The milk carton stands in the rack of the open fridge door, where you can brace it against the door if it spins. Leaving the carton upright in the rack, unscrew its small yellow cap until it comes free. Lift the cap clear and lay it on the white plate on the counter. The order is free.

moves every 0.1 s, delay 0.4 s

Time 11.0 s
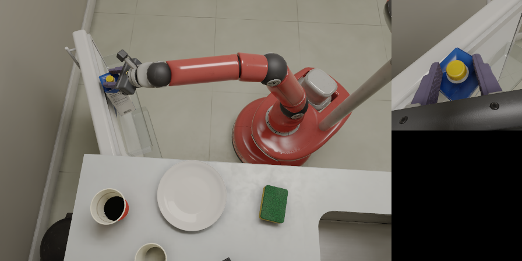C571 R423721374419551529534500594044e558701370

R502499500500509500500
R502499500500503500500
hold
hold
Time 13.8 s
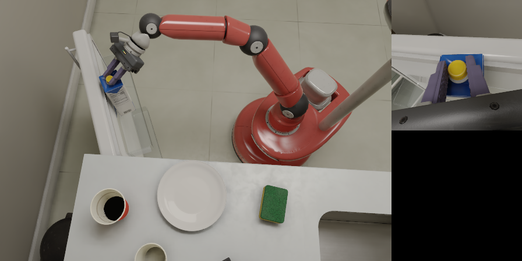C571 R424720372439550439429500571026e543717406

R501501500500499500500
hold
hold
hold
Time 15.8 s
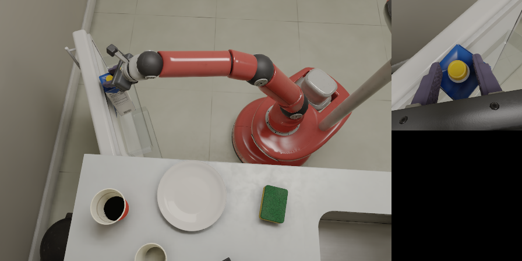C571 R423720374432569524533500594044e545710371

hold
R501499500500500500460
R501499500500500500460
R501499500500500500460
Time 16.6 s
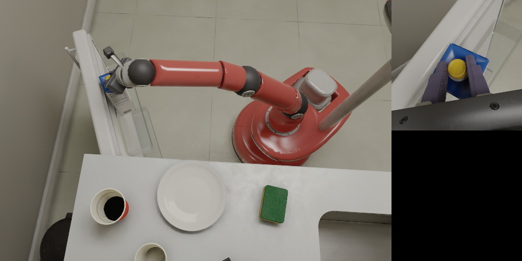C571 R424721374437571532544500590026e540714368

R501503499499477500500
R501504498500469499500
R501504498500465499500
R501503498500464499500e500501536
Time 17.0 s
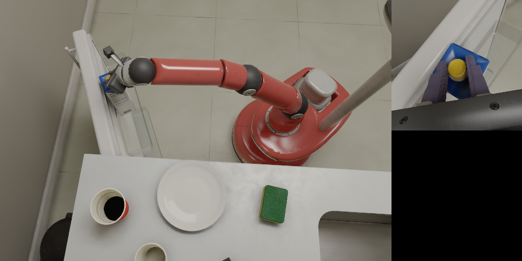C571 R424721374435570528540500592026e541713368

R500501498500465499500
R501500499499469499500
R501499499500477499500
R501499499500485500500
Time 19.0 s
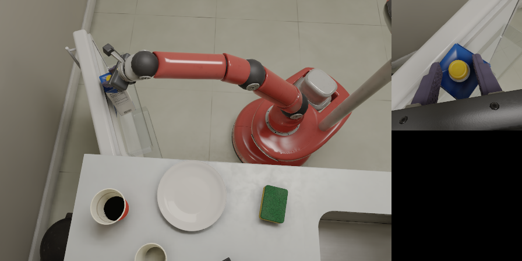C571 R424720373435571526537500593044e541713370

hold
R501499500500500500460
R502499500500500501460
R502499500500500501462
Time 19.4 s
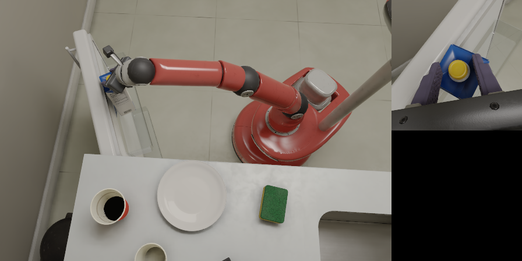C571 R424720374437571531544500590044e539715368

R502499499
R501499499500499500500
R501501499500494500500
R500502499500488500500
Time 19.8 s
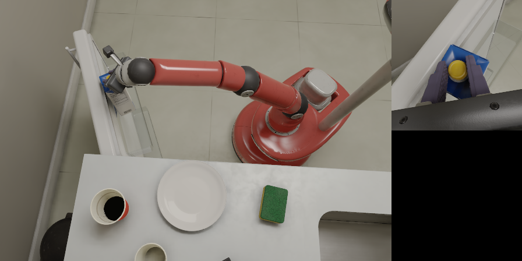C571 R424720374436571531544500590026e539715368

R501503499500479500500
R500504498500471500500
R500503498500467500500
R500502498500467499500
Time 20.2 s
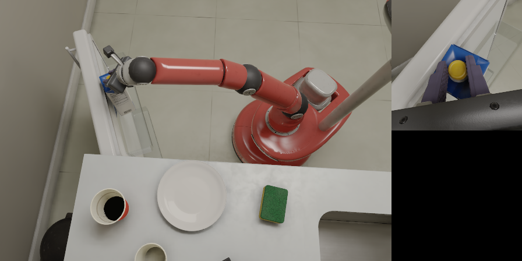C571 R424720374435570528539500592026e541714369

R500500498500469499500
R501497498500472499500
R501494499500479500500
R502492499500487501500
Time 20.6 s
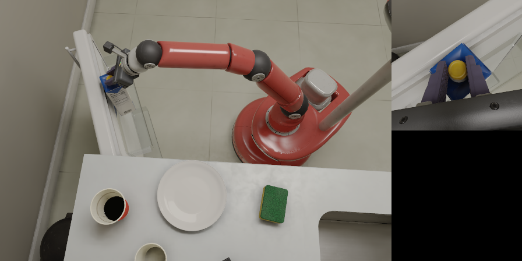C571 R424720373429570497496500600026e547708381

R502494499500494501500
R502497500
hold
hold
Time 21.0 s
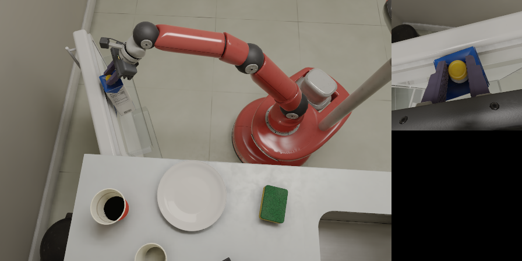C571 R423719372433571476466500594026e543712387

R502496500
R503493499
R509490496
R516488490500499500500
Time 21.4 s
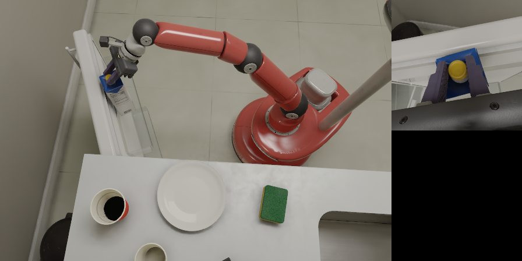C571 R424718372434570475464500593026e542712388

R528482476
R537478461
R543477450500499500500e538474486
R544480446
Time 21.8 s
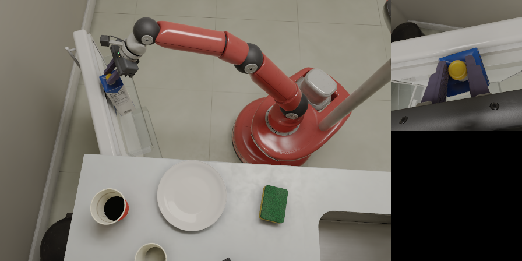C571 R426715370434570475464499593026e545710387

R543484445
R543485443500499499500
R542487442
R541490442500498500500
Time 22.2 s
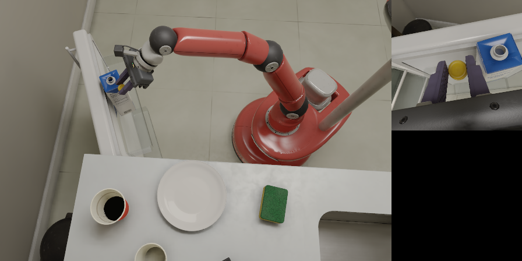C571 R440708355434570474463499593026e556702383

R542493442
R542494442
R541496442499499500500
R540499442
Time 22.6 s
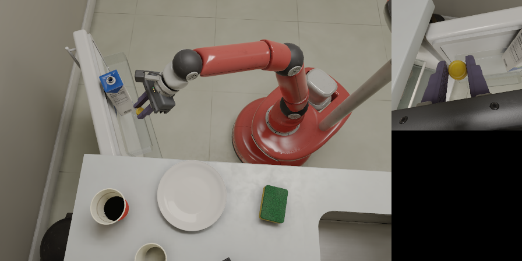C571 R457702332434571474462500593026e569696376

R541503443500499500500
R540507443500498500500
R536512448
R531515456
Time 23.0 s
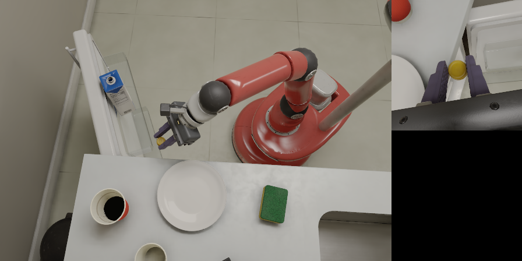C571 R474701308435570472461500592026e578693370

R524519468
R516520478
R508517489
R504513496
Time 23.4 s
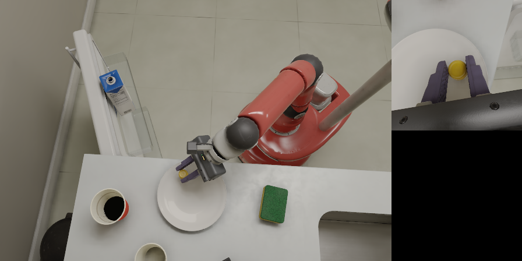C571 R490704285435570471459500591026e581693365

R501508501
R500504502
hold
hold
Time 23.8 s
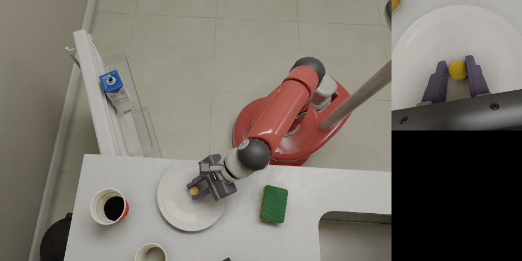C571 R496712276435570471459500591026e583693363

R499502502501500499534
R500500502
R502496501
R505490502500499500500
R512480507
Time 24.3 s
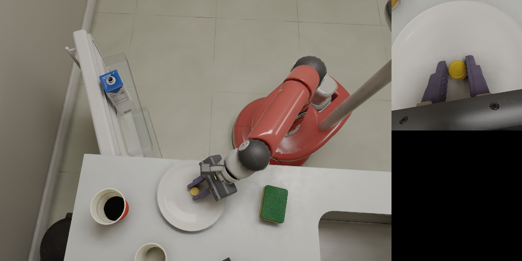C571 R496713276435570471459500591026e583693363

R520473511
R526472513
R526476513
R521482511
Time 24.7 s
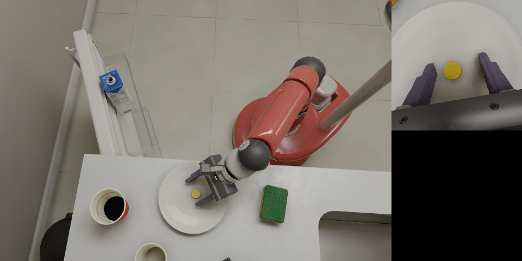C571 R497711277436571471458500591060e584693363

R514489507
R506495504
hold
hold
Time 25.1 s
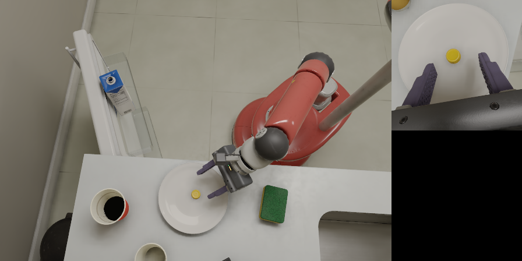C571 R506702281435570471458500591060e589691366

hold
hold
hold
R499500503
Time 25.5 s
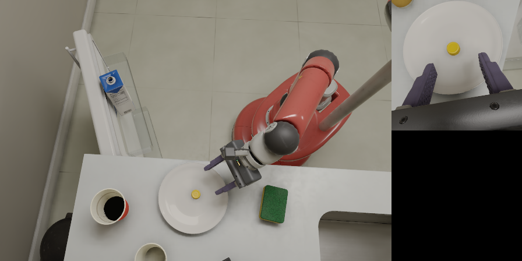C571 R510699283436571471458500591060e592691367

hold
R499499502
hold
hold
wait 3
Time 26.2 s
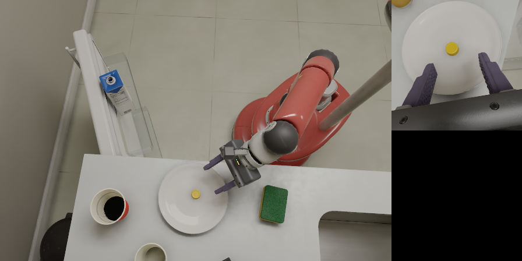C571 R509699283435571471458500591060e592691367

hold
hold
hold
hold
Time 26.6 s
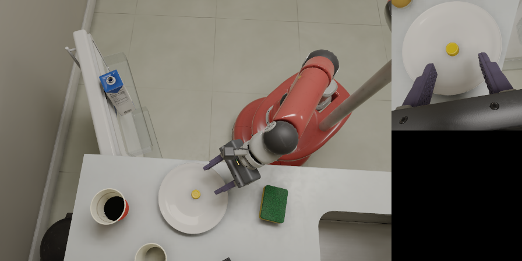C571 R509699283436571471458500591060e592691367

hold
hold
hold
hold
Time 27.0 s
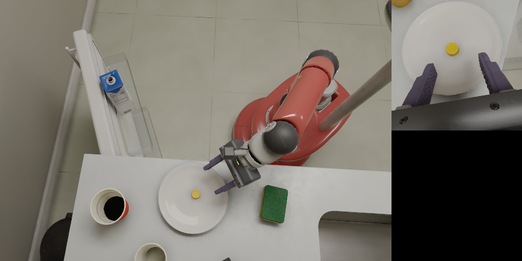C571 R509699283436571471458500591060e592691367

done
